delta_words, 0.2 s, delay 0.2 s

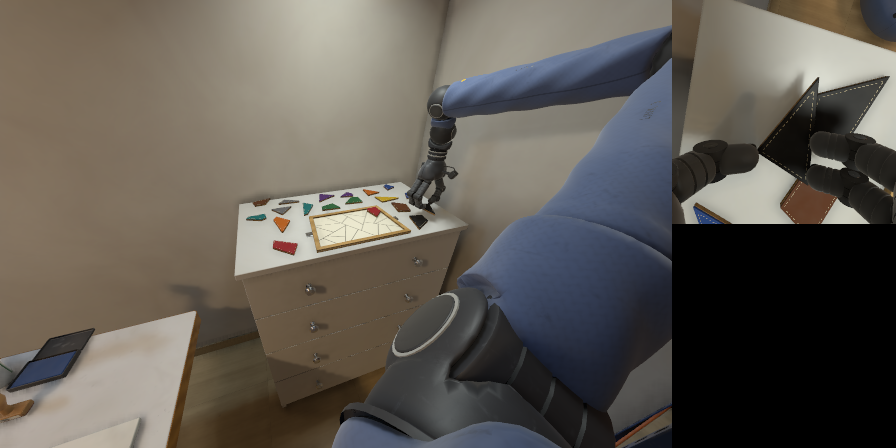R 340 393 771, -2 100 0, -86 -2 -51, 40, tips 0 -32 159, 15 30 160, -15 31 160. Base. Head -51 32. Camera 434, 0 53 85, 100 0 0

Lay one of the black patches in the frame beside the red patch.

R left 82 down 1 near 3 tipnear 1 cw 36 close 15t500506498i500496499m500496499 B500500500
